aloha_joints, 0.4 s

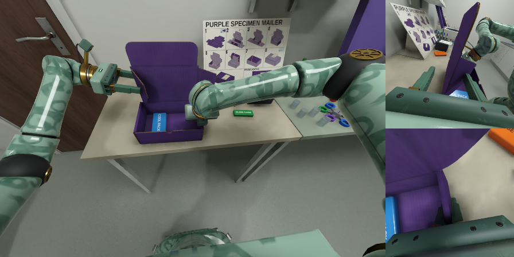R joints 108 25 -106 110 84 -89 120, 562 -76 24, 48 0 -88, -2 -100 -1, 10. L joints 67 27 -24 73 142 -102 -31, 621 129 169, 0 -97 -26, -100 0 0, 69. Torso joints 196. Base. Head -7 52. Camera 207 -9 421, 61 -7 -79, -12 -99 0
[1.173, 0.477, -0.411, 1.280, 2.476, -1.783, -0.533, 0.63, 1.891, 0.444, -1.849, 1.926, 1.466, -1.556, 2.097, 0.09, 0.196, 0.000, 0.000, 0.000, -0.120, 0.908]

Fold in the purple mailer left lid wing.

[1.136, 0.389, -0.396, 1.317, 2.415, -1.672, -0.556, 0.63, 1.895, 0.428, -1.856, 1.918, 1.475, -1.571, 2.102, 0.07, 0.196, 0.000, 0.000, 0.000, -0.119, 0.908]
